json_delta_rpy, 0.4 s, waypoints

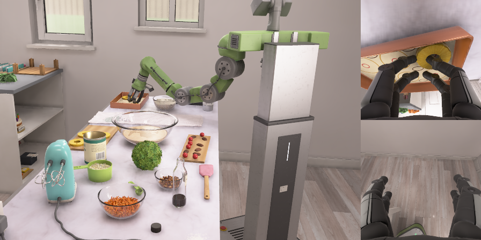R 479 -380 1150, 64 -30 -71, -42 -91 0, 126, tips 18 -74 147, 18 74 147, -18 74 147, -18 -74 147. L 611 521 938, 27 26 -93, -70 72 0, 16, tips 18 17 146, 18 -15 146, -18 -11 145, -18 12 145. Base. Camera -1472 1184 1519, 86 -40 -30, -42 -91 3

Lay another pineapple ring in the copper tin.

{"right": {"position": {"x": 0.1, "y": 0.0, "z": 0.0}}, "left": {"position": {"x": -0.1, "y": -0.1, "z": -2.1}, "rotation": {"roll": 0.0, "pitch": 0.0, "yaw": -0.1}, "grip": 0.11, "thumb": {"thumb_x": -1.0, "thumb_y": 0.0, "thumb_z": 0.0}, "index": {"index_x": 0.0, "index_y": 1.0, "index_z": 0.0}, "middle": {"middle_x": 0.0, "middle_y": 0.4, "middle_z": 0.1}, "ring": {"ring_x": 0.0, "ring_y": 0.6, "ring_z": -0.5}}, "base": {"forward": -0.2, "left": 0.0, "turn_left": 0.0}}
